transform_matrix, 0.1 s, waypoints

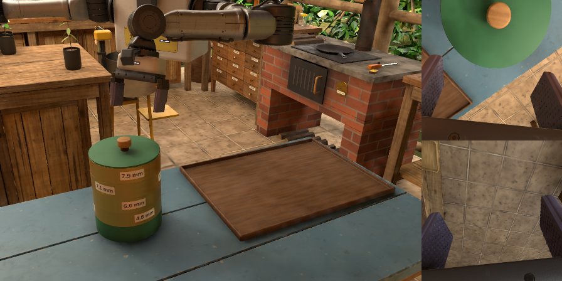R 520 -364 261, 2 1 -100, -32 -95 -2, 94. L 610 261 276, 31 2 -95, 5 -100 0, 94. Base. Camera 1329 708 589, -84 -32 -43, -37 93 4
right matrix: 0.946 -0.322 0.020 0.520 -0.322 -0.947 0.010 -0.364 0.016 -0.016 -1.000 0.261; gripper: 0.094
left matrix: 0.949 0.048 0.312 0.610 0.045 -0.999 0.018 0.261 0.313 -0.003 -0.950 0.276; gripper: 0.094
base: 0.000 0.000 0.000

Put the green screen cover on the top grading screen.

right matrix: 0.946 -0.322 0.021 0.520 -0.322 -0.947 0.010 -0.364 0.016 -0.016 -1.000 0.261
left matrix: 0.951 0.048 0.306 0.579 0.045 -0.999 0.017 0.260 0.307 -0.002 -0.952 0.284
